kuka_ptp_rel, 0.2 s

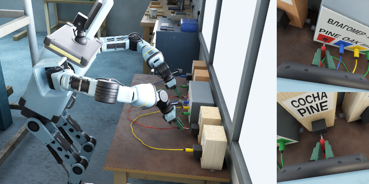R joints 127 35 -117 85 -118 45 68, 702 -229 59, 62 2 -78, 0 -100 -3, 14. L joints 124 26 -113 81 -115 47 74, 700 137 59, 60 -11 -80, 0 -99 14, 14. Torso joints 391. Base. Camera 598 -1494 879, -9 89 -45, 99 11 2

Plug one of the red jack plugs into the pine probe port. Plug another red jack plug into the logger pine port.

R: PTP_REL {A1 -0.08, A2 -0.45, A3 0.24, A4 -0.96, A5 0.56, A6 -0.10, A7 -0.72}
R: GRIP(0.1)
L: PTP_REL {A1 -0.09, A2 -0.38, A3 0.23, A4 -0.93, A5 0.47, A6 -0.09, A7 -0.73}
L: GRIP(0.4)
